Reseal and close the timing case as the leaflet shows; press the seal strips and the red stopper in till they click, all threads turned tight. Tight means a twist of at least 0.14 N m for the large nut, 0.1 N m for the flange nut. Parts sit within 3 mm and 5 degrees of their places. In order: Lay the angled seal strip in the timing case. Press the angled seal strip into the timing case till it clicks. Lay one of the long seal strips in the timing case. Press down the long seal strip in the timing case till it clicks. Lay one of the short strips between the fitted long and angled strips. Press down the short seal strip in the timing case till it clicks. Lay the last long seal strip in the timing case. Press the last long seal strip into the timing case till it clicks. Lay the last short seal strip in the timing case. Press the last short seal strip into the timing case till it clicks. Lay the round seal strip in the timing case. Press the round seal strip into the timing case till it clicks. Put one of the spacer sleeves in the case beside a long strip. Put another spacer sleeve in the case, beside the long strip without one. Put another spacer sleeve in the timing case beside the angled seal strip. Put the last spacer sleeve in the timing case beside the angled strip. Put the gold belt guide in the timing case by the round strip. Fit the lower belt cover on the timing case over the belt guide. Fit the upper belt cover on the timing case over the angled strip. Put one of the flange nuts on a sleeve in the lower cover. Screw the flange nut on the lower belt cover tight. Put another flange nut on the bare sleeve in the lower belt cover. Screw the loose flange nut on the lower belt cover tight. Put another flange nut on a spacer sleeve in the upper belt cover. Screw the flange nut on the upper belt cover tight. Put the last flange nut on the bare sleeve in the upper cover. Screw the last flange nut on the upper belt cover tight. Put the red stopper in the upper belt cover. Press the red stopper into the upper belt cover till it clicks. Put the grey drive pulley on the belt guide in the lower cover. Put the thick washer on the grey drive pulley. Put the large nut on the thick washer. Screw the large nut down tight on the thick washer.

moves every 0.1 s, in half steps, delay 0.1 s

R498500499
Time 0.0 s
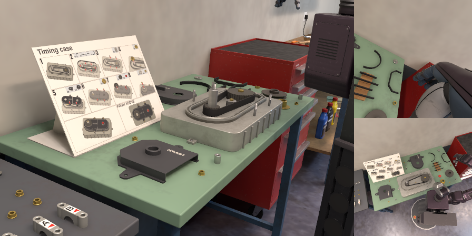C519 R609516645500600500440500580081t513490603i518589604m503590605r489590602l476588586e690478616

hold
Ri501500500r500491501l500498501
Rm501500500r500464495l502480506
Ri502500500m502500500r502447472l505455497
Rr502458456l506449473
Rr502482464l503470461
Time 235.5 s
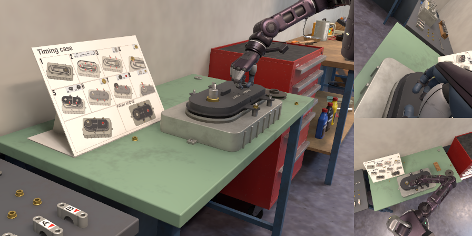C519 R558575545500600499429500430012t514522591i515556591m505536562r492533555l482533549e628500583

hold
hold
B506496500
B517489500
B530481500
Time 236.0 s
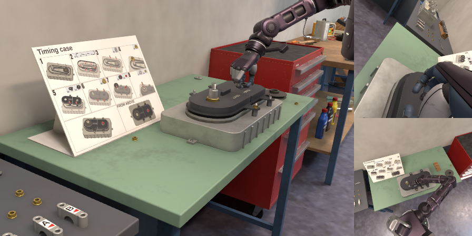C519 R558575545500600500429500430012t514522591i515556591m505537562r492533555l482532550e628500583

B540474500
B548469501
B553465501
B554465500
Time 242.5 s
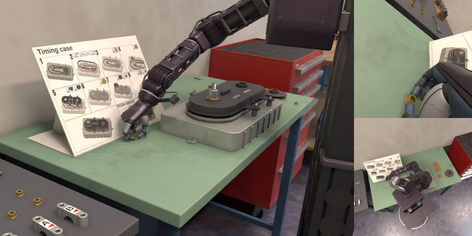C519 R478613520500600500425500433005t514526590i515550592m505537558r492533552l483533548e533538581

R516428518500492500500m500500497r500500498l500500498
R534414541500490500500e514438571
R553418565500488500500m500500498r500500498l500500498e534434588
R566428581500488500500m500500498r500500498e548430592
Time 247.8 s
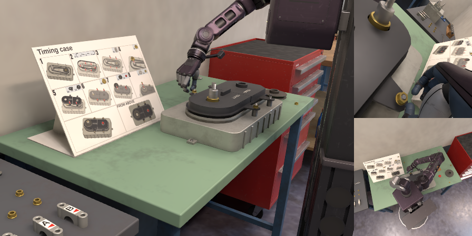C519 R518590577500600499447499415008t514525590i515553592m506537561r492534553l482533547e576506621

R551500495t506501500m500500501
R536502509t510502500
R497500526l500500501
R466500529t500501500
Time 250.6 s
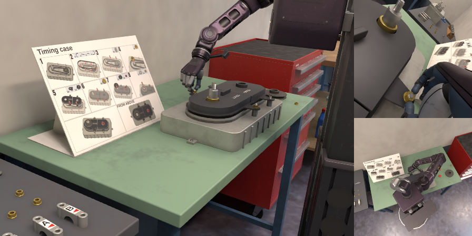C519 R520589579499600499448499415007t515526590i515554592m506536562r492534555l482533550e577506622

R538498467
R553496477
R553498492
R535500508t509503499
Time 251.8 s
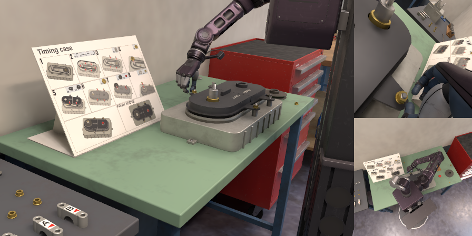C519 R518590577500600499448499415007t514526591i515553592m506536562r492534555l482533550e575505621

R554500495t506502499
R539500509t511503499
R498498527t505502499
R466500529t501500500
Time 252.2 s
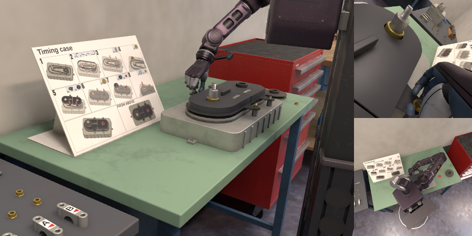C519 R526590576499600499448499415007t514525591i515554592m506536562r492534555l482533550e581504622

R448500516t499500500
R440500510
R444498511
R477504502
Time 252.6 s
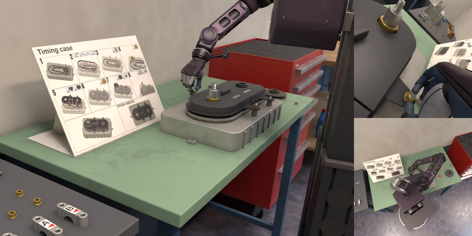C519 R520589579499600500448499415007t515526591i515554592m506536562r492534555l482533550e577505621

hold
hold
hold
hold
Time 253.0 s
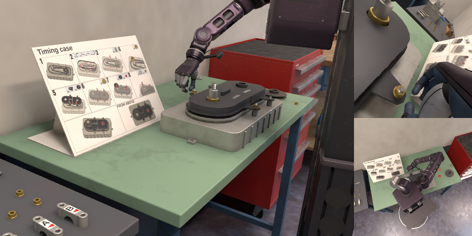C519 R517590580500600499447499415007t515526591i515554592m506536562r492534555l482533550e575506621

R505498481
R517498467501500498500
R536498463
R550500474
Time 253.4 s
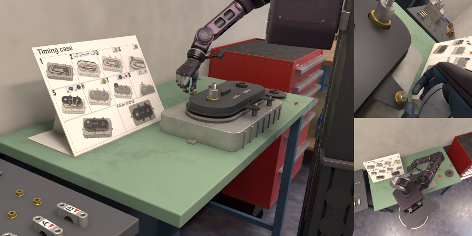C519 R518590577500600499447499415007t515526591i515554592m506536562r492534555l482533550e575505621

R553500492
R545502506t510501500
R506500521t508502499
R470500530t502501500
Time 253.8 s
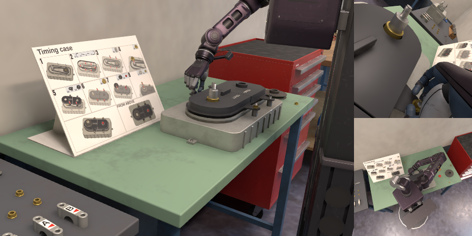C519 R526590576500600500448500415008t514525591i515554592m506536562r492534555l482533550e581504622

R449500520t499500500
R445500506502502501500
R463502488i500497499
R496502471
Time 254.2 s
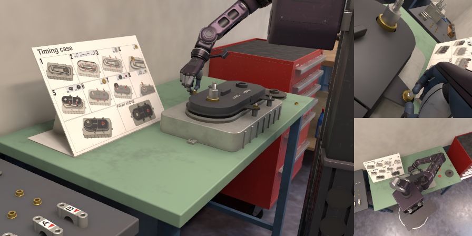C519 R520590579500600500448500415008t515526591i514555592m506536562r492534555l482533550e577505622

R532498464
R551498473
R555500491
R546500507t511502499
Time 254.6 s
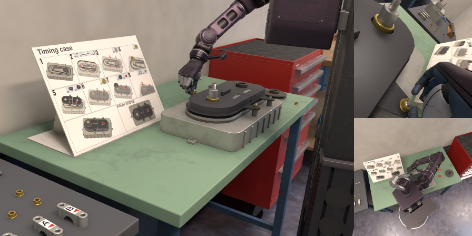C519 R521590576499600501447500415009t505524591i515553592m506536562r492534555l482533550e577505622

R508500522t509503498
R470500530t502501500
R448500519t499500500e464504496
R445500506e457500495
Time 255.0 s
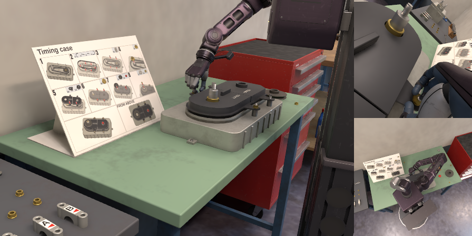C519 R525590578501600500447500415007t516526590i515554592m506536562r492534555l482533550e581505622

R466502487
R499500470
R532498464
R551498473
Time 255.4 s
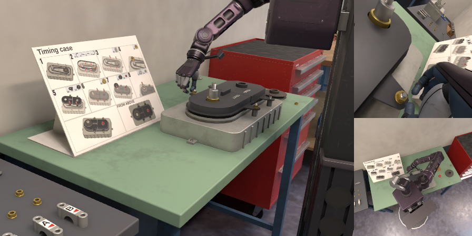C519 R518590578500600500447500415007t515525590i515553592m506536562r492534555l482533550e574505621

R555500491t504501500e546502504
R545500506t510501500e544506503
R508500522t509502499e520506501
R470500530t502501500
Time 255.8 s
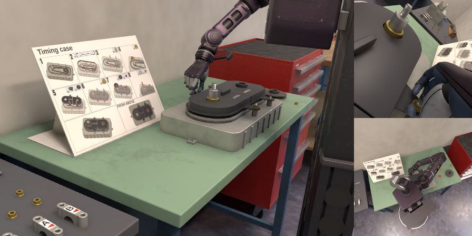C519 R526590576500600500447500415008t513525591i515553592m506536562r492534555l482533550e581505622

R448500519t499500500
R444500505
R461500491
R497502472
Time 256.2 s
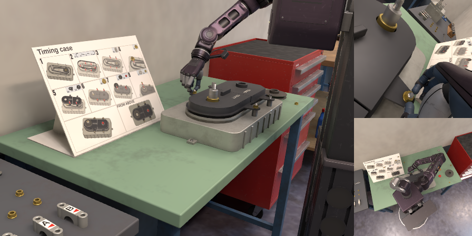C519 R520590579500600500447500415007t515526590i515554592m506536562r492534555l482533550e577506621

R532498464
R551498473
R555500491
R546500507t511501499
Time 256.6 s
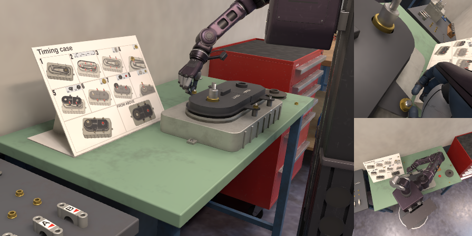C519 R521590576499600500447500415008t505525591i515553592m506536562r492534555l482533550e577505622

R509498520t511503498
R471498528t503501500
R448500519t499500500
R444500505e460504495
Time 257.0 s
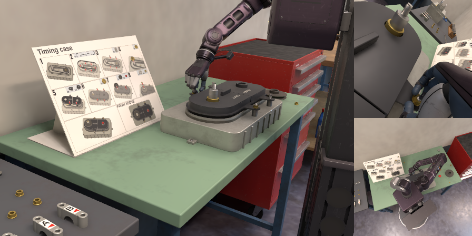C519 R525590578501600500447500415006t517526590i515553591m506536562r492534555l482533550e581505622

R453500494e464498496
R493504474e483494499
R531500466
R551496473
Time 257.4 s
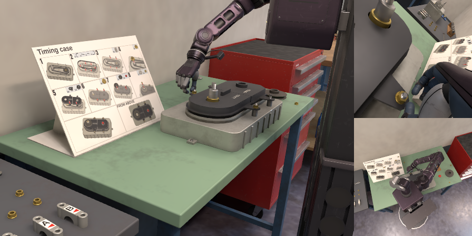C519 R518591578500600500447500415007t515526590i515553592m506536562r492534555l482533550e575505621

R556498489t504501500
R546500507t510501500
R509500520t510502499
R471500528t502501500
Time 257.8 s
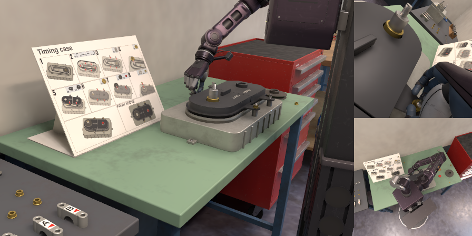C519 R526590576500600500447500415007t513525591i515553592m506536562r492534555l482533550e580504622

R449500520t499500500
R445500506
R451498493i498501501
R491504474e478494498
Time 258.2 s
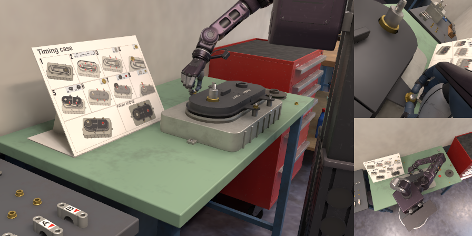C519 R521590579500600500447500415007t515526590i515554592m506536562r492534555l482533550e577506622

R531500466e504492501
R551498473e530496504
R556498489e546504504
R546500507t510501500
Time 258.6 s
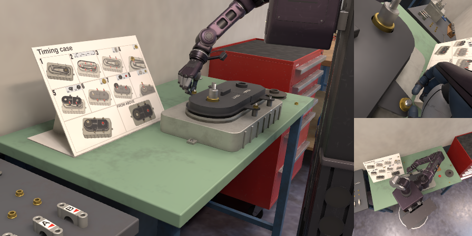C519 R520590576499600500447500415008t505525591i515554592m506536562r492534555l482533550e576505622

R512500520t512502499
R474500528t503501499
R449500517
R443500509t499500500
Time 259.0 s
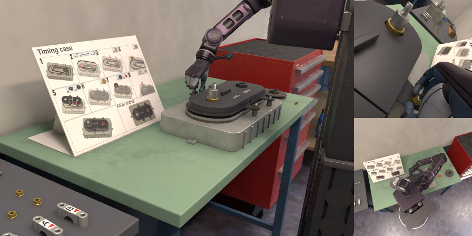C519 R525590578501600500447500415007t516526590i515553591m506536562r492534555l482533550e581505622

R445498509
R477504502t499500500i500499500
hold
hold
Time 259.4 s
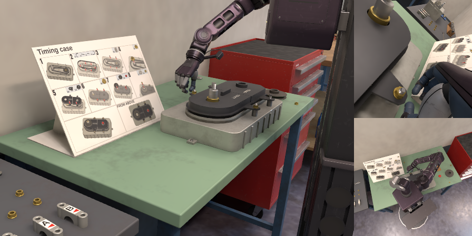C519 R517591580500600500447500415007t515526590i515554592m506536562r492534555l482533550e575506621

hold
hold
R506500484
R517498470
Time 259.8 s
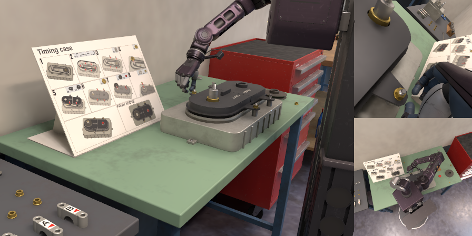C519 R517590580500600500447500415007t515526590i515554592m506536562r492534555l482533550e575506621

R537498465
R549498476
R550500493
R543500507t510501500
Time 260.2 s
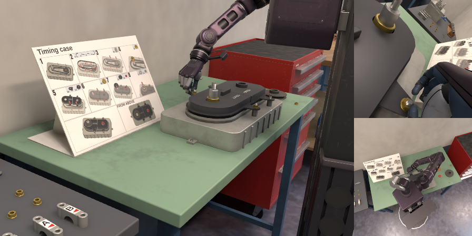C519 R521590576499600500447500415008t506525590i515554592m506536562r492534555l482533550e578506622

R505498522
R471500528t501500500e487496500
R448502519t499500500
R442500507
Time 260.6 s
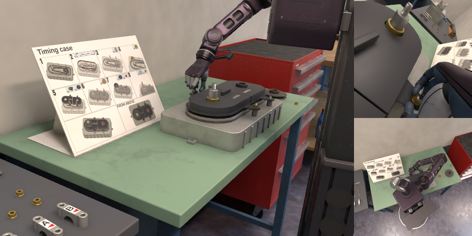C519 R525590578501600500447500415007t516525590i515553591m506536562r492534555l482533550e581505622

R450498495502502504500i499501501
R491504474
R531500466
R553496474
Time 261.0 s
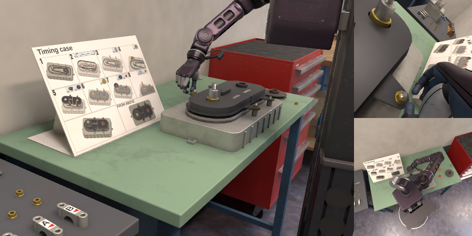C519 R518591578500600500447500415007t515525591i515554592m506536562r492534555l482533550e575506621

R555498491
R543500507t510501500
R508500522t508502499
R472500531t502501500
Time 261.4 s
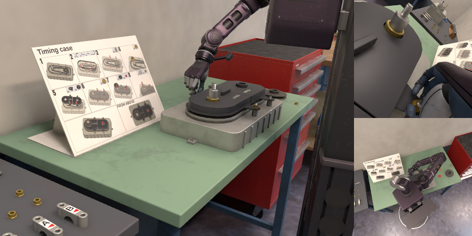C519 R526590576500600500447500415008t513525591i515554592m506536562r492534555l482533550e581505622

R451500519t499500500
R441498508
R441498508i498501501
Ri497503501
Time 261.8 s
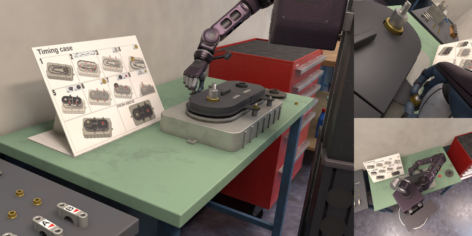C519 R524591578502600500448500414006t515526591i517551591m506536562r492534555l482533550e578506622

hold
hold
hold
Ri500499500
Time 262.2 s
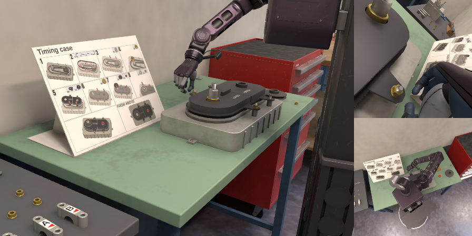C519 R516591580500600500448500415007t515526591i515554592m506536562r492534555l482533550e575506621

hold
R501500498
R503500497
hold
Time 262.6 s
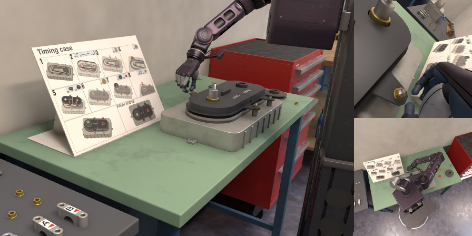C519 R517590580500600500447500415007t515525591i515553592m506536562r492534555l482533550e575506621

R504498495
hold
hold
R509498495500494500500t500498500i500503500
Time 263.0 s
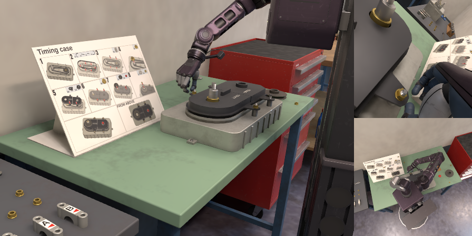C519 R518590579500600500447500415007t515525591i515553592m506536562r492534555l482533550e576506621

R518498491500488500500e506492502
R523500488500486500500t500498500i500502500
R520500488500488500500
R513500490500492500500
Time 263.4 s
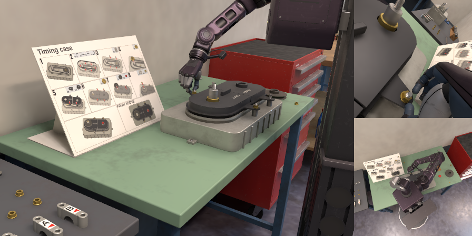C519 R521590579500600500452500412010t514524591i515556592m506536562r492534555l482533550e576505622

hold
hold
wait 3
R497500500
R494500501
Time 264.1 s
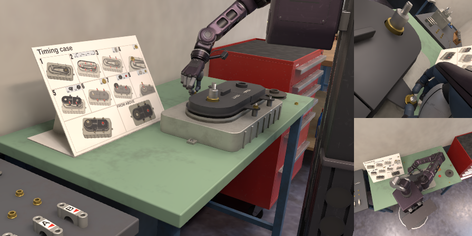C519 R522590578500600500455500411011t514523591i515556592m506536562r492534555l482533550e577505622

hold
R497500497
hold
hold
R504500498t500502500i500497500
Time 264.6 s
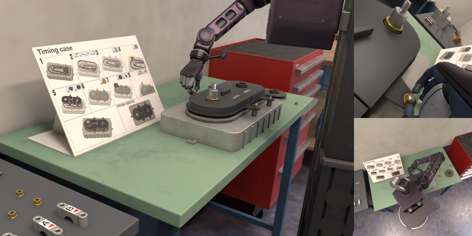C519 R521590578500600500455500411011t514523591i515556592m506536562r492534555l482533550e576505622

R507502498t500505500i500495500
Ri500495500
R503500497i501495500
Ri500499499
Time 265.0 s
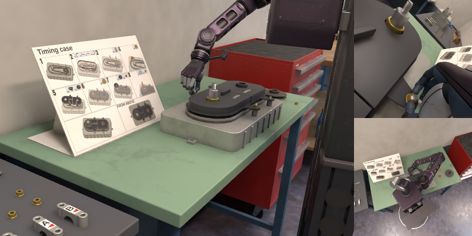C519 R522591578499600500455500411005t514528591i515553592m506536562r492534555l482533550e577506622

Rt500497500i500498499
Rt501507496i502489494m500500499r500500499l500500499
Rt502516490i504481488m500500497r500500497l500500498
Rt503522485i506476481
Rm500500497r500500498l501500498
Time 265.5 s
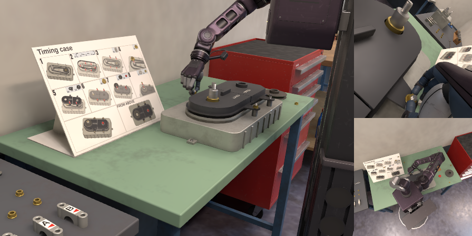C519 R522591578500600500455500411003t515529590i515552592m506537560r492534554l482533549e577506622

Rt503522485i506475481m500500497r500500498l501500498
R501498498501506498500i506475480r500500498
R501500498501516498500m500500497r500500498l500500498
R501500498500526500500r500500498l500500498
